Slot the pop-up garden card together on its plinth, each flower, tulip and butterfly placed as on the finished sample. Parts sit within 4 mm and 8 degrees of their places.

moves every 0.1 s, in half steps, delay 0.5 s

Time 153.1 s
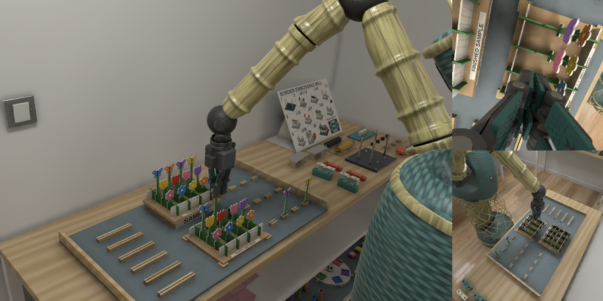C524 R504661527500600500571500430002e584513512

R500504500
R500506500
R500508500
R500510500
R502512498
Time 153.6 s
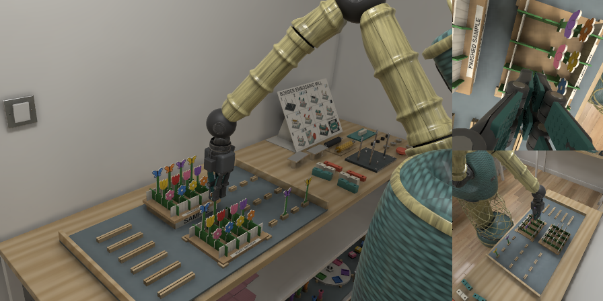C524 R504662526500600500571500430002e583514511

R500512498
R500510500
R500510500
R500510498
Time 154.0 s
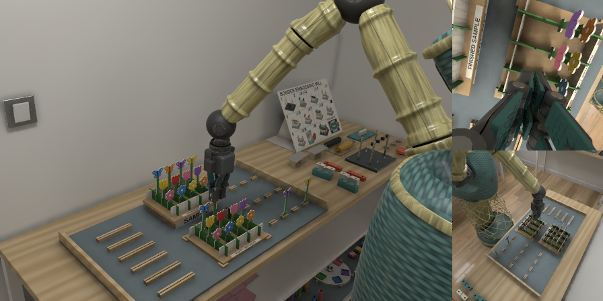C524 R504663526500600500571500430002e582515511

R500512498
R500512500
R500510500
hold
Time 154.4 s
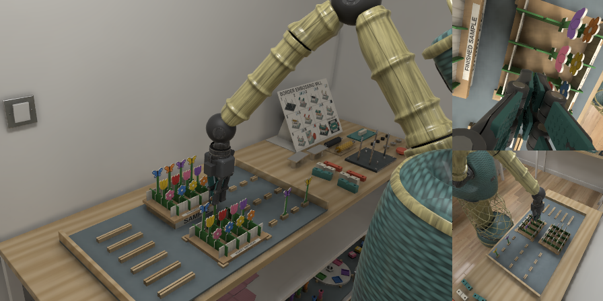C524 R504666526500600500571500430002e580516512

hold
hold
R500500498500500500510
R500500500500500500508
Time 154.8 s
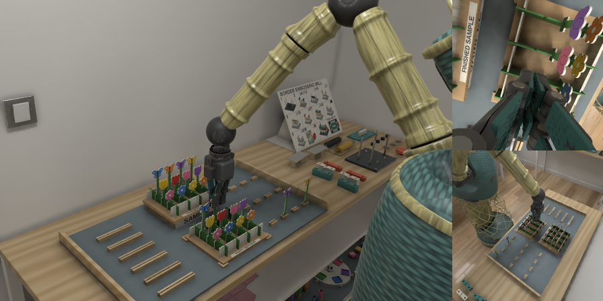C524 R504668526500600500571500430002e579517512

R500500500
hold
hold
hold
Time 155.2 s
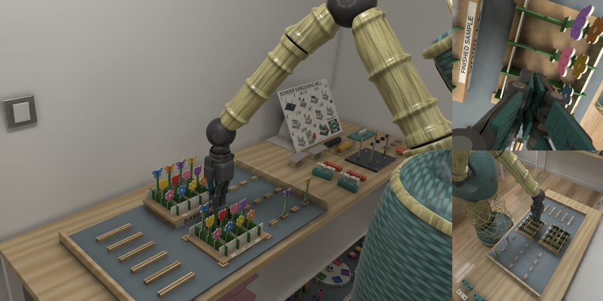C524 R504669526500600500571500430002e578517512

hold
hold
hold
hold
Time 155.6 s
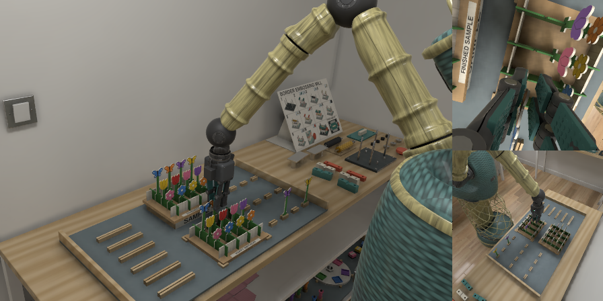C524 R504669526500600500571500430014e578517512

hold
hold
hold
hold
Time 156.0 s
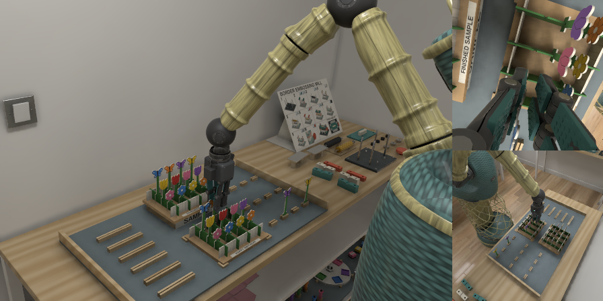C524 R504669526500600500571500430014e578517512

R500470500e520486501
R502436500500500500510e542472495
R509412503e559460490
R522408509e569460491
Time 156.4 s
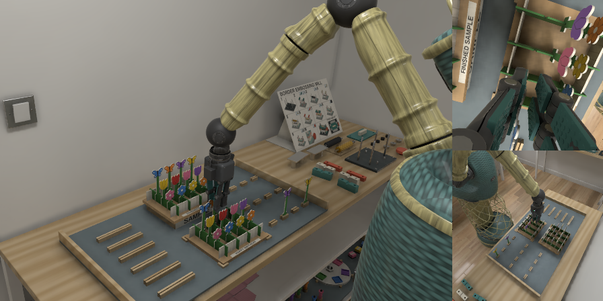C524 R504669526500600500571500430014e578517512

R551440526e576468504
R580478542e578480517
R595496549e579486523
R599498548e579488523
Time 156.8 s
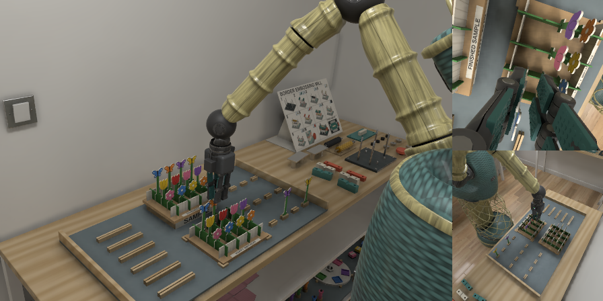C524 R505660526500600500571500430023e583514511

R599500546e579488521
R599500546e578492517
R597504549e578496516
R600506550e576498516
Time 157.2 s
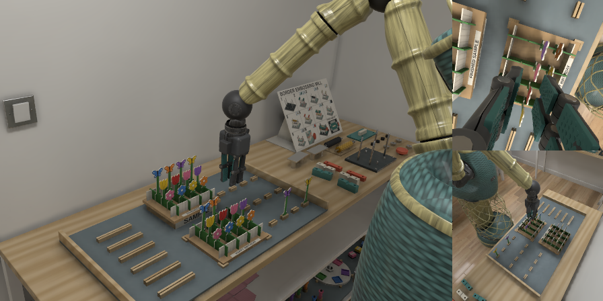C524 R515650531499600500571501430024e599507512

R597516547e568502517
R593526545e558508519
R575544538e530514523
R558558529e504518526
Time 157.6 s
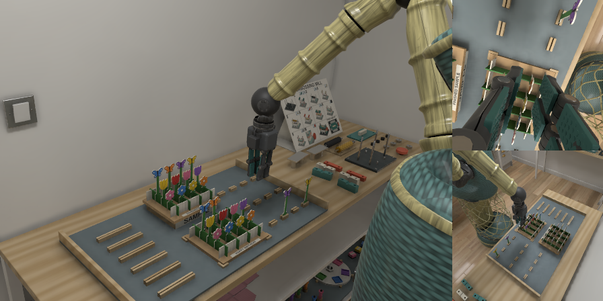C524 R538649543499600500571500430024e616505517

R533558515502498498500e482518523
R513546506e470514517
R502526500e477506508
hold
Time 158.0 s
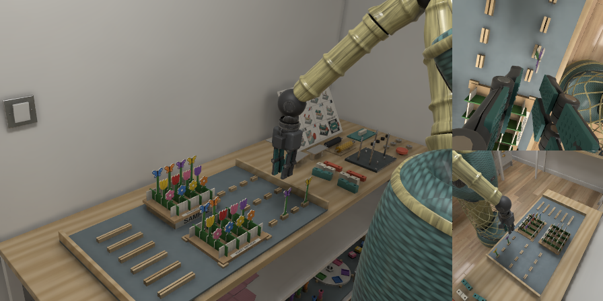C524 R559654553499600499571500430024e632506521

hold
hold
R500520500500502500500
R500542500500502500490
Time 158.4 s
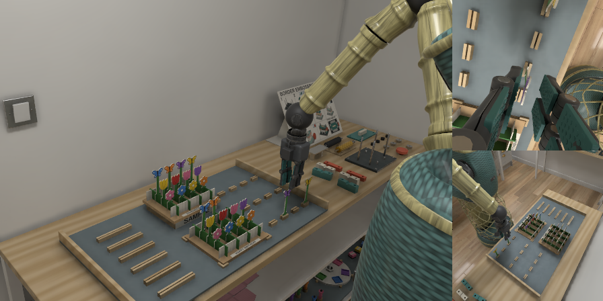C524 R565665556500600500572500430024e631510527

R500546500
R498534500
R500518498
Re501504506
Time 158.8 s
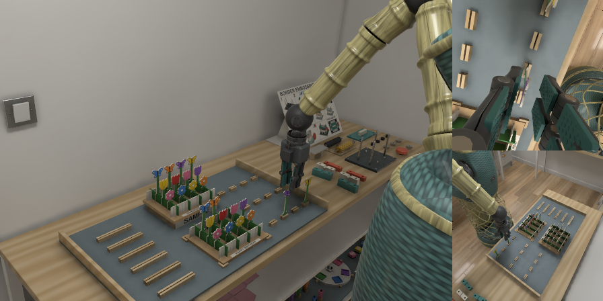C524 R565666556500600500572500430024e630510527

hold
R500500500500500500486
hold
hold
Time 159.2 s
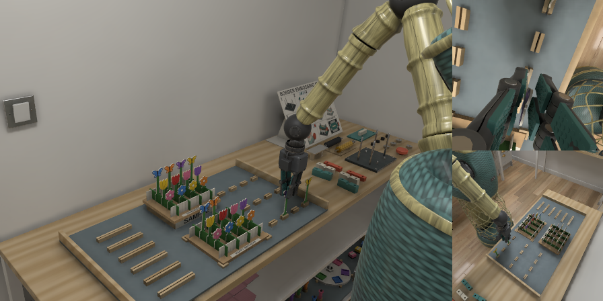C524 R565674556500600500571500430014e622513530

hold
hold
hold
hold
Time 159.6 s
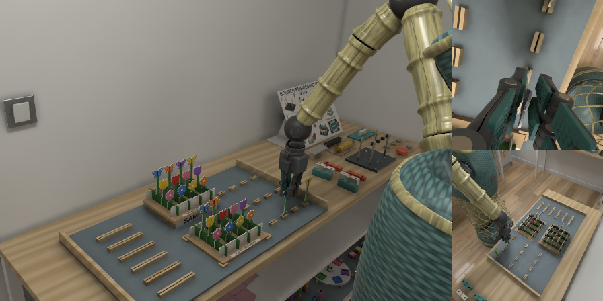C524 R565675556500600500571500430014e623514531

hold
hold
hold
R500466500
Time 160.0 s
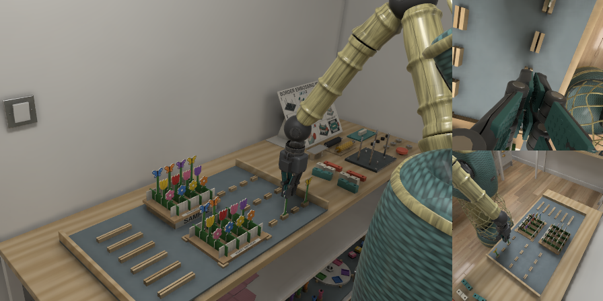C524 R565675556500600500571500430002e622514531

R494436499
R466422493e532474472
R435432486e500484478
R406460485e460496488
R392484483e431508497
R387496478e418514497
R388500472e418516495
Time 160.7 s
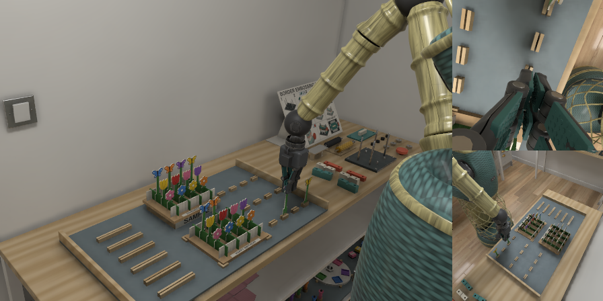C524 R564668556500600500571500430002e627511528

R393500463e419514489
R397500454e420512483
R411500442500502502500e429506475
R428502435e440502469
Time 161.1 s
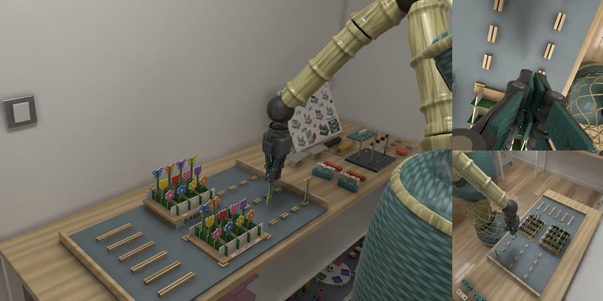C524 R547658553500600500571500430002e620510524

R457514450
R479524471
R494518489
hold
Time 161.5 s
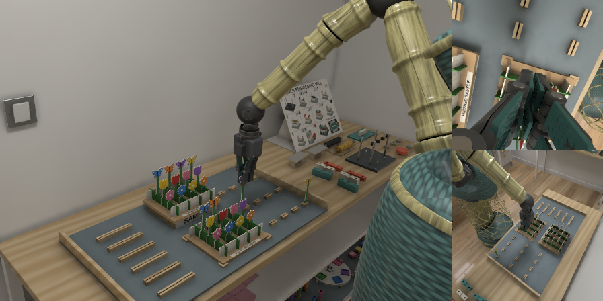C524 R526658547501600500571500430002e602512522

hold
hold
hold
R500504500500498500500
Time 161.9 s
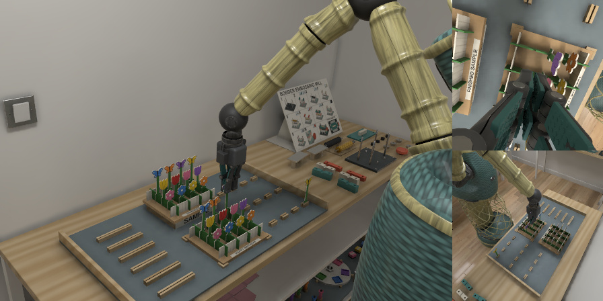C524 R513661535500600501570500429002e591513517

R502506498
R502508498
R500510500
R500512500
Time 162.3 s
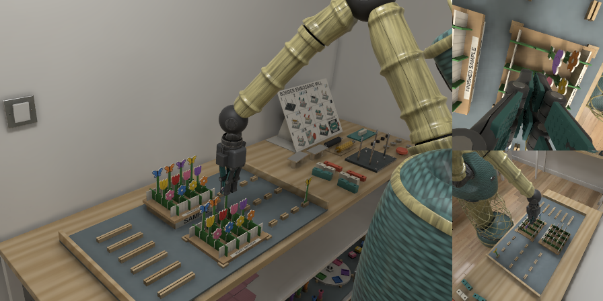C524 R513662535500600500570500429002e590514517

R500512500
R500510500
R500510498
R500510498
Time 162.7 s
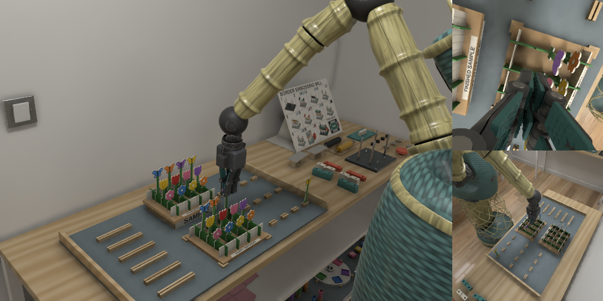C524 R513663535500600500571500430002e590514517

R500512500
R500512500
R500510500
hold
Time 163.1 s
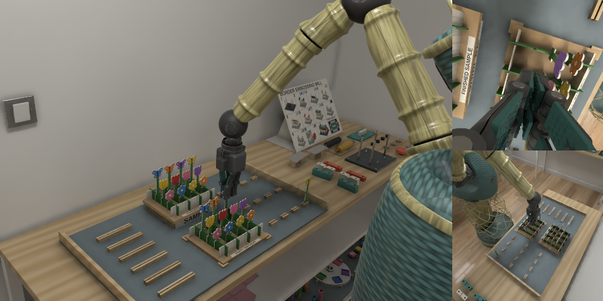C524 R513666535500600500571500430002e588515517

R500500498
hold
R500500498500500500510
R500500500500500500508
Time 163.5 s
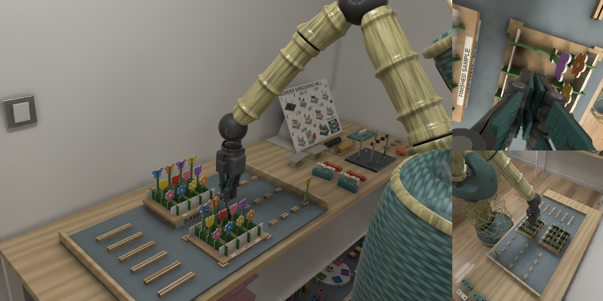C524 R513668535500600500571500430002e586516518

hold
hold
hold
hold
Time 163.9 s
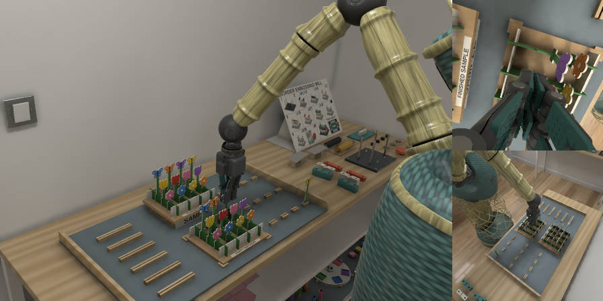C524 R513669535500600500571500430002e586517518

hold
hold
hold
R500470500e520490501
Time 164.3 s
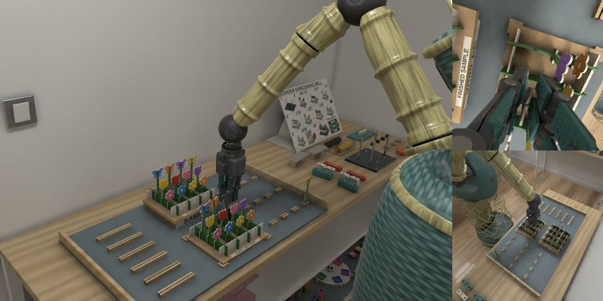C524 R513669535500600500571500430014e586517518

R500440500500500500510e542476495
R507416503e555466489
R517414507e565464489
R543438525e571472500
